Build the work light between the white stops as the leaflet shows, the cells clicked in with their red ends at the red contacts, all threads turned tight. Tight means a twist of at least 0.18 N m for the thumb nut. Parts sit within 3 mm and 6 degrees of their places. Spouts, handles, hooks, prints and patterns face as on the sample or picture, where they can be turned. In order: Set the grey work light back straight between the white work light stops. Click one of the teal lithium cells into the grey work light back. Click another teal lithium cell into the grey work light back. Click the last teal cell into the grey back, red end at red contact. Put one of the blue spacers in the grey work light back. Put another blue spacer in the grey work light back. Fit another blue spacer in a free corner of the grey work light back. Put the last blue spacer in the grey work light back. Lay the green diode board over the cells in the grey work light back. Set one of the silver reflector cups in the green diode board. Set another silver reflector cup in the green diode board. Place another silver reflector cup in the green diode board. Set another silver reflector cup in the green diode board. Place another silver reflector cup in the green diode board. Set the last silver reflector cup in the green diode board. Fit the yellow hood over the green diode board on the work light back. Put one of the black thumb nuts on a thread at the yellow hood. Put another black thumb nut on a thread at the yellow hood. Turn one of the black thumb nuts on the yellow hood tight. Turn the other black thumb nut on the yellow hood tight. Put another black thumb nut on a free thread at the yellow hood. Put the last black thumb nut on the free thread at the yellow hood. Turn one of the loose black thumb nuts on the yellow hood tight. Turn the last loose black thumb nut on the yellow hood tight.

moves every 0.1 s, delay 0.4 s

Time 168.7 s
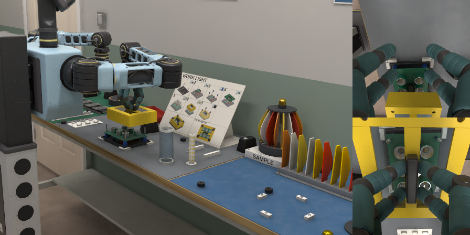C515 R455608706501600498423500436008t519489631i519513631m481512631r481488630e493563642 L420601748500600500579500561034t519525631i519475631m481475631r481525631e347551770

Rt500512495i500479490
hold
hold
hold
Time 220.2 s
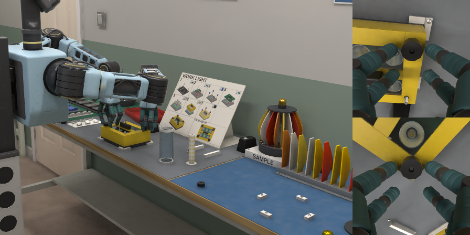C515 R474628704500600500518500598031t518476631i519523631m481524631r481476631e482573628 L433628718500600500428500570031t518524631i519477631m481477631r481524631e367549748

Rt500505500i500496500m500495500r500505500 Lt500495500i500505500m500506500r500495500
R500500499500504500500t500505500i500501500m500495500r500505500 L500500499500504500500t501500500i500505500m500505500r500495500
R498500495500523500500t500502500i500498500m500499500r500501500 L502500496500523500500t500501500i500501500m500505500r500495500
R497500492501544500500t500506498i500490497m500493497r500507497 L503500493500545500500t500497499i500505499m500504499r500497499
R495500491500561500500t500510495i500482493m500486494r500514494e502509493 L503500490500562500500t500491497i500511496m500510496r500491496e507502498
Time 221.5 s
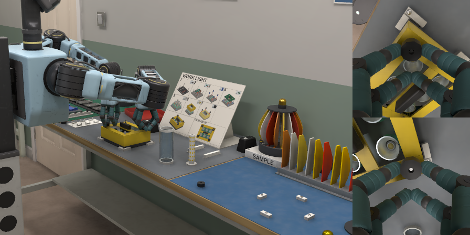C515 R471629701500600500595500530019t518482631i519517631m481506627r481494627e482577625 L434629714500600500531500595019t519518630i519483631m481495627r481507627e369550748

R490500506500572500500 L488500497500573500500
R491500508500571500500e490511511 L488499499500574500500
R493500509500571500500 L488499501500574500500
R496500510500571500500 L489499504500573500500
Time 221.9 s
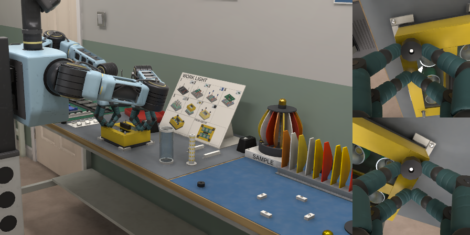C515 R468629701500600500588500452019t518483631i519518631m481506627r481494627e482579626 L431629711500600500591500542019t519518630i519483631m481494627r481506627e368551748

R498500511500572500500 L490500506500573500500
R500500511500572500500 L491500508500573500500e491501502
R502500510500572499500 L493500509501574500500e491500502
R504500509500571499500 L495499510501574500500e492500502
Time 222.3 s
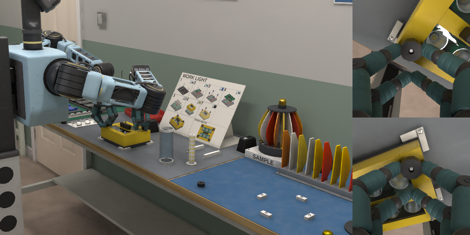C515 R466629704500600500526500403019t518483631i519518631m481506627r481494627e479582629 L427629711500600500592500461019t519518630i519482631m481494627r481506627e365551749

R506499508500571499500 L498499510500574500500e493500502
R508499506501572500500 L500499511500573500500
R509500504501572500500 L502500510500573500500
R510500502501572500500 L505500509500573500500
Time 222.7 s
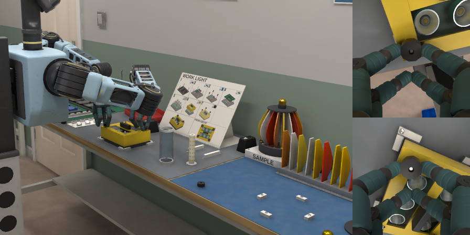C515 R466629708500600500448499415019t518483631i519518631m481506627r481494627e476584632 L425629713500600500533500406019t519517630i519482631m481494627r481506627e362552750

R510500500500572500500 L507500508500574500500
R510500498500572499500 L508499506500574500500e506502499
R509500496500572499500e494511500 L509500504501574500500e508500498
R508500494500572500500 L510500502501573500500e509499498
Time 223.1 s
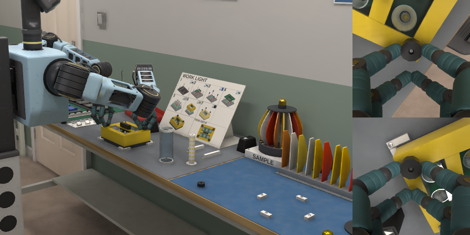C515 R469629710500600500402500479019t518482631i519517631m481506627r481494627e474586634 L425629717500600500453500412019t519517630i519482631m481494627r481506627e359552751

R507500492500568500500 L510500500500569500500e511500497
R504500493500549500500 L507499499500550500500e508501498
R502500495500528499500 L504499499500529500500
hold
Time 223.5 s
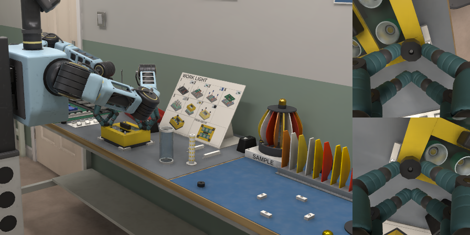C515 R472629709500600500417500556019t518482631i519517631m481506627r481494627e472588634 L428629719500600500403500475019t519517630i519482631m481494627r481506627e361553750

hold
R500500499
hold
Rt500507497i500489496m500496498r500504498 Lt500494498i500511496m500504498r500496498
